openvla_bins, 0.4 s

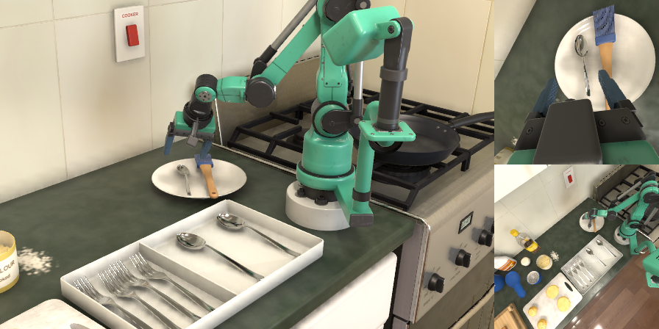R -125 -29 1320, -28 62 73, 95 11 28, 64. Camera 591, 3 -92 -40

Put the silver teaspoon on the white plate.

129 101 105 119 103 160 253
